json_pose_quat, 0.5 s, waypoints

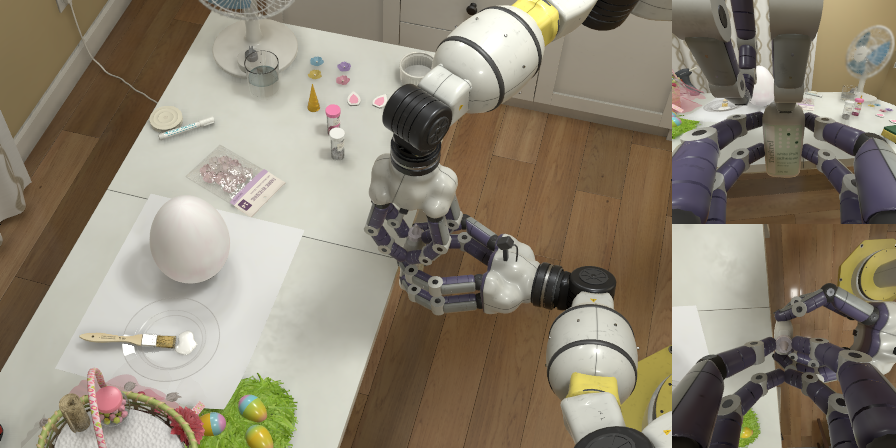R 797 150 181, 0 0 -100, -99 16 0, 21, tips 28 -23 234, 29 24 234, -29 10 229, -29 -9 229. L 786 121 105, 97 -21 -13, -22 -98 0, 56, tips 29 40 234, 29 -42 234, -29 -42 234, -29 41 234. Camera 700 1245 1670, 13 -59 -79, -98 -18 -3
{"right": {"position": [0.797, 0.150, 0.181], "rotation": [0.001, 0.648, -0.762, -0.002], "gripper": 0.021, "thumb": [0.028, -0.023, 0.234], "index": [0.029, 0.024, 0.234], "middle": [-0.029, 0.010, 0.229], "ring": [-0.029, -0.009, 0.229]}, "left": {"position": [0.786, 0.121, 0.105], "rotation": [0.072, 0.748, -0.082, 0.654], "gripper": 0.056, "thumb": [0.029, 0.040, 0.234], "index": [0.029, -0.042, 0.234], "middle": [-0.029, -0.042, 0.234], "ring": [-0.029, 0.041, 0.234]}}

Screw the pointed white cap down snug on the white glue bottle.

{"right": {"position": [0.805, 0.147, 0.181], "rotation": [-0.001, 0.533, -0.846, -0.001], "gripper": 0.006, "thumb": [0.030, 0.004, 0.222], "index": [0.029, -0.016, 0.216], "middle": [-0.029, -0.013, 0.218], "ring": [-0.029, 0.013, 0.218]}, "left": {"position": [0.787, 0.122, 0.104], "rotation": [0.068, 0.749, -0.076, 0.654], "gripper": 0.042, "thumb": [0.029, 0.014, 0.225], "index": [0.029, -0.003, 0.221], "middle": [-0.029, -0.003, 0.221], "ring": [-0.029, 0.003, 0.221]}}
